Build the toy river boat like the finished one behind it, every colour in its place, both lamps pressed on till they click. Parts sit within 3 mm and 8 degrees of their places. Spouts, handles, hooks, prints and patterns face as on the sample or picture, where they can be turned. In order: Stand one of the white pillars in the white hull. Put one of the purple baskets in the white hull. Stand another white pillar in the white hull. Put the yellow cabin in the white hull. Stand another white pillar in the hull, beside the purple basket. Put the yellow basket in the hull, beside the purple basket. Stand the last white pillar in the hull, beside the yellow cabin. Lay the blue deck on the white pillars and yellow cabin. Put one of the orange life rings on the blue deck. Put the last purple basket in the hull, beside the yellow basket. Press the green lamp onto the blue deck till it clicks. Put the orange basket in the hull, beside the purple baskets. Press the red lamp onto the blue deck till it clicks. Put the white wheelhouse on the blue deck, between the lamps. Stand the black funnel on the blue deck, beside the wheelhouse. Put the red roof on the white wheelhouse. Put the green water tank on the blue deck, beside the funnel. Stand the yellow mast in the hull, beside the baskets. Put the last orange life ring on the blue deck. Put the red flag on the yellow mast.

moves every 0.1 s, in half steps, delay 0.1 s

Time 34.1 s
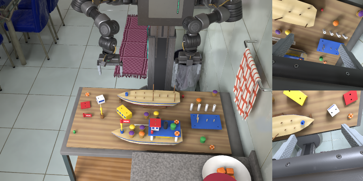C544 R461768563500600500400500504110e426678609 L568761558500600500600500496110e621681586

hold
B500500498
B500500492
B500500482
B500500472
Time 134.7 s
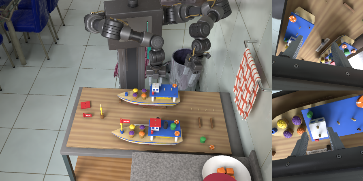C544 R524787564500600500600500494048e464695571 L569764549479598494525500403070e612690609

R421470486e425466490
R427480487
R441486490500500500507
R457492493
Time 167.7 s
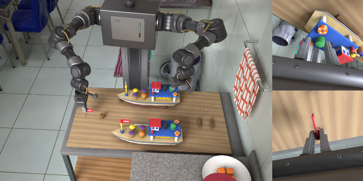C544 R424810537500600499494499400012e393716584 L557785557489592537405502468034e603700578

R583426544 L530404524502500500536e508428548
R588432548 L528416522e503434546
R590440549 L521436516e497446538
R594444549 L517452513
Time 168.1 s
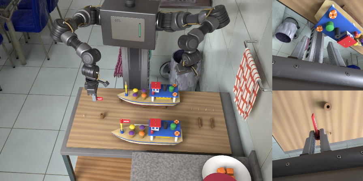C544 R442796546500600499495499400012e398706585 L563767561489592538405502468064e604687587

R596448551502498500500e554460502 L509470507
R598452553e560458504 L504486504
R598456553e569450509
R600460553e571456509
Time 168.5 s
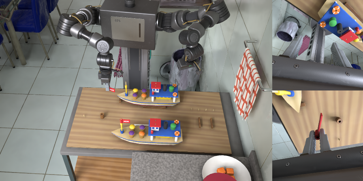C544 R461787556500600500495500400011e410698586 L564764563489592538405502468070e604684589

R594468551e569468507
R586478548
R567490537
R548502525
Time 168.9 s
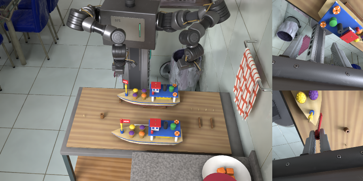C544 R477782565500600500495500400011e421693587 L564764563489592538405502468070e604684589

R527508514
hold
hold
hold
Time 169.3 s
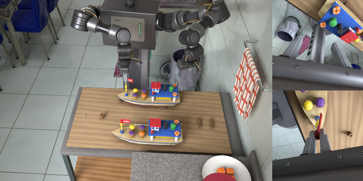C544 R482783567500600500495500400011e426694587 L564764563489592538405502468070e604684589

hold
R498504500
R498510500
R498512500
R500508500
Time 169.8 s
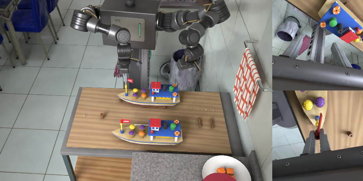C544 R481784567500600500495500400011e426695586 L564764563489592538405502468070e604684589

R500506500
R500508500
R500510502
R500514502
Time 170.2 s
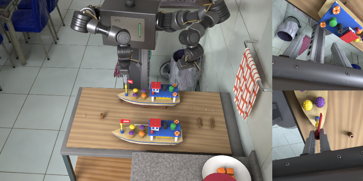C544 R482785567500600500495500400011e426696586 L564764563489592538405502468070e604684589

R500518500
R500522500
R500524500
R500522500
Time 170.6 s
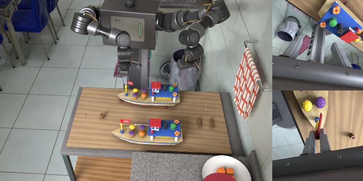C544 R482789567500600500495500400011e426699585 L564764563489592538405502468070e604684589

R500516500
R498510500
hold
hold
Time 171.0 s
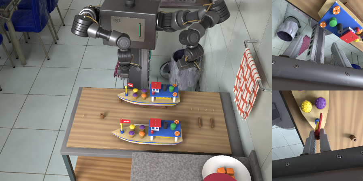C544 R481792567500600500495500400011e426701584 L564764563489592538405502468070e604684589

R500500500
hold
hold
R500500502500500500510
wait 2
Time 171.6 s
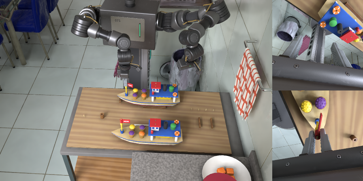C544 R482792567500600500495500400020e426701584 L564764563489592538405502468070e604684589

hold
R508500499
R524500498500502500500
R534500499
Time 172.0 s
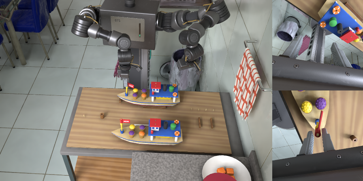C544 R483793567500600500495500400021e428701584 L564764563490592538405502468070e604684589

R534500499
R524500500 L500500500
R512498499
hold
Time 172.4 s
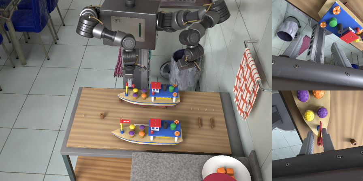C544 R489793567500600500495500400021e433702584 L564764563489592538405502468070e604684589

hold
R500500500500500500488
hold
hold
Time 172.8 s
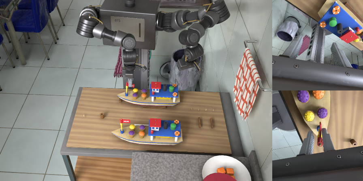C544 R489792567500600500495500400008e433702584 L564764562489592538405502468070e604684589

hold
R496500500
R488500501
R478500502e480492501
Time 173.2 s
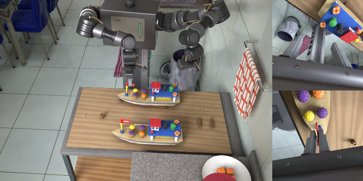C544 R488792567500600500495500400008e432702584 L564764563489592538405502468070e604684589

R474500502
R478498502
R488500501
R496500500
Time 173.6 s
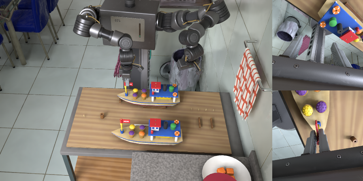C544 R484792567500600500495500400008e429701584 L564764563489592538405502468070e604684589

R502500500
R508500499
R508500501
R508500501
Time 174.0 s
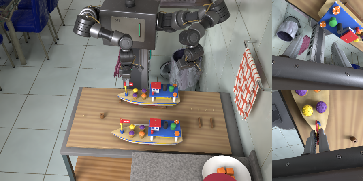C544 R485792567500600500495500400008e429701584 L564764562489592538405502468070e604684589

R506500500
R506500500
R504500500
R504500502
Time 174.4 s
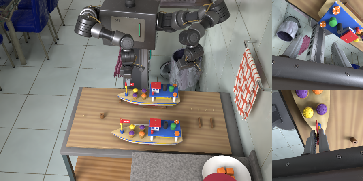C544 R486793567500600500495500400008e431701584 L564764562489592538405502468070e604684589

hold
hold
hold
R500500500500500500513
hold
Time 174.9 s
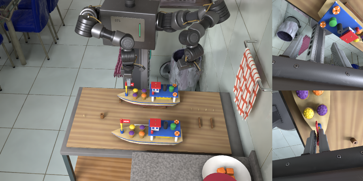C544 R486793567500600500495500400009e431701584 L564764562489592538405502468070e604684589

hold
hold
R500488500
R500466500
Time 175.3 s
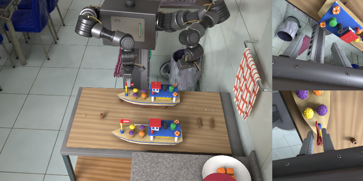C544 R486792567500600500495500400021e431701584 L564764562489592538405502468070e604684589

R490442505
R473426514
R454418525
R436420533e430436533
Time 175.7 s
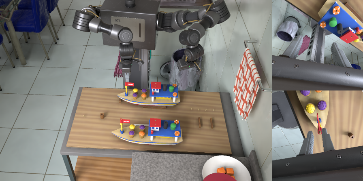C544 R482779570500600500494500400021e425692588 L564764562489592538405502468070e604684589

R432430535e431428545
R436442533e437436545
R450456528500500500540e448456534
R463468521500500500540
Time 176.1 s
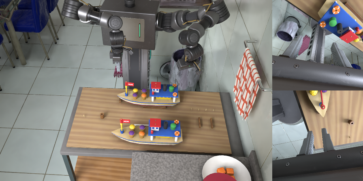C544 R470766576500600499494499400021e412680596 L564764563489592538405502468070e604684589

R477484512502500500540
R488492505502500500540
R498498500500500500540
hold
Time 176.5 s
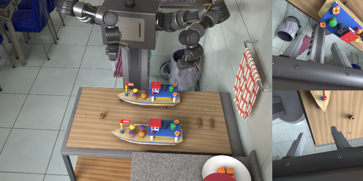C544 R467764578501600500494500400078e409678598 L564764562489592538405502468070e604684589

hold
hold
hold
R514516495500500500460
R531532486500500500460
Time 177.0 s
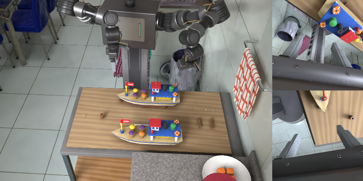C544 R467764578500600499494499400089e410679597 L564764563489592538405502468070e604684589

R550552476500500500460
R564564469500500500460
R572574467500500500460
R570574467500500500474
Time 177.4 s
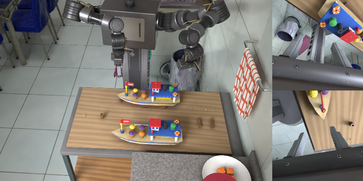C544 R477775573500600500494500400049e422688590 L564764562490592538405502468070e604684589

R558568472
R541560481e549540484
R519548491
R506538498
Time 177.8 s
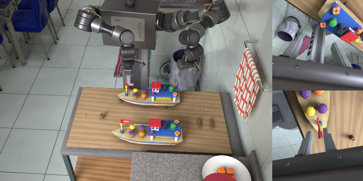C544 R488788568500600500495500400026e433697586 L564764562489592538405502468070e604684589

R498522500
hold
hold
hold
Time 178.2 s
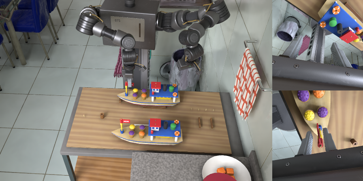C544 R488792567500600500494500400026e433699585 L564764562489592538405502468070e604684589

R500498500500500500484
hold
R500500498
hold
hold
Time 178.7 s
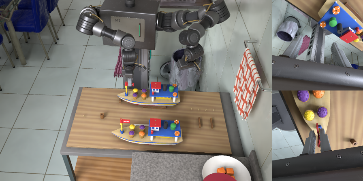C544 R488792567500600500495500400010e433699585 L564764562489592538405502468070e604684589

hold
R500500500500500500496
hold
hold
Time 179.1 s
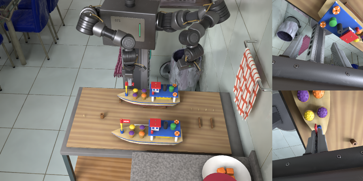C544 R488792567500600500495500400003e433699585 L564764563489592538405502468070e604684589

hold
R500500500500500500523
hold
hold
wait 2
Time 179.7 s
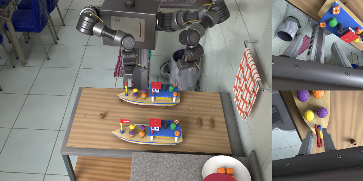C544 R488792567500600500495500400026e433699585 L564764562489592538405502468070e604684589

hold
R496498502500500500482
R492498503
R486498501
R482500501
R482500501
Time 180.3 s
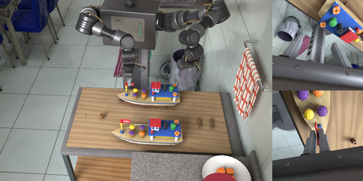C544 R486792567500600500494500400006e431698585 L564764563489592538405502468070e604684589

R484500501
hold
hold
R504500502
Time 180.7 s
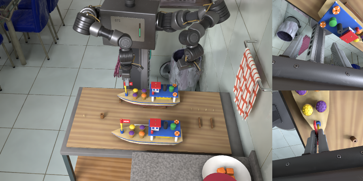C544 R484792567500600500494500400006e429698585 L564764562489592538405502468070e604684589

R508500499
R510500499
R508500499
hold
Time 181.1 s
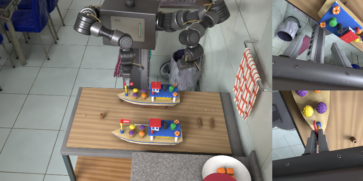C544 R485792567500600500495500400006e430698585 L564764563489592538405502468070e604684589

R504500500
hold
R504500500
R504500500
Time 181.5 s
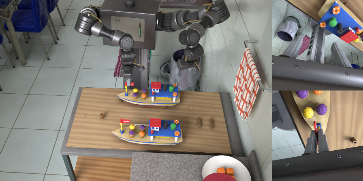C544 R486792567500600500495500400006e431699585 L564764563489592538405502468070e604684589

hold
R502500502
hold
hold
hold
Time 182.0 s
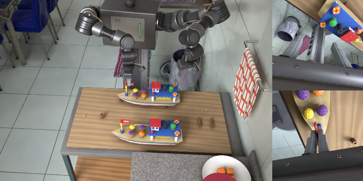C544 R487792567500600500495500400006e432699585 L564764562489592538405502468070e604684589

R500498500500500500522
hold
hold
hold
R500488500
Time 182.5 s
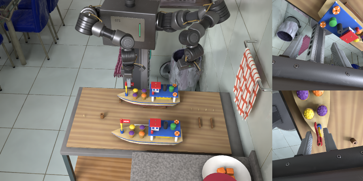C544 R487792567500600500495500400028e432699585 L564764562489592538405502468070e604684589

R500468500
R492442503
R483422509e478444526
R465414519e460436531
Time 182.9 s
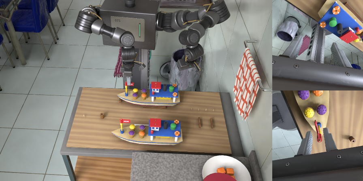C544 R486784568500600500495500400028e430692588 L564764562489592538405502468070e604684589

R444420528e438440533
R430432535
R432446533
R444460528500500500540
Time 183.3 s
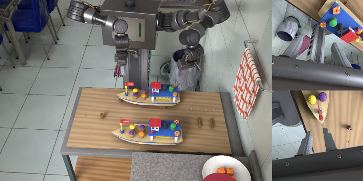C544 R475769573500600499494499400028e416681594 L564764563489592538405502468070e604684589

R459472521500500500540
R477484514502500502540
R490492505502500502540
R498498500500500500540
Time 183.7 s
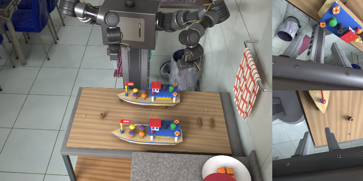C544 R468764577500600500494500400050e410679597 L564764563489592538405502468070e604684589

R500500500500500500532
hold
hold
hold
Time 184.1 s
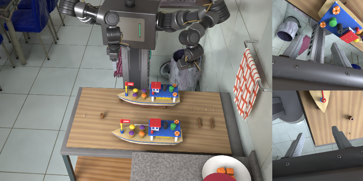C544 R468764577500600500494500400072e410679597 L564764562489592538405502468070e604684589

hold
hold
hold
hold
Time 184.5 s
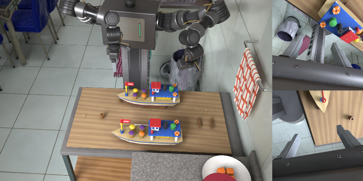C544 R468764577500600500494500400090e410679597 L564764562489592538405502468070e604684589

hold
hold
hold
hold
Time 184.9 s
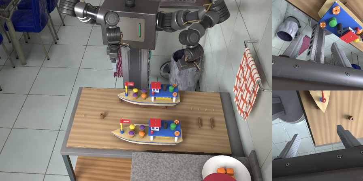C544 R468764577500600500494500400090e410679597 L564764562489592538405502468070e604684589

hold
hold
hold
hold
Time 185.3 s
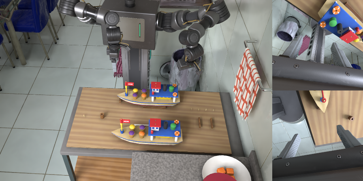C544 R468764577500600500494500400090e410679597 L564764562489592538405502468070e604684589

done
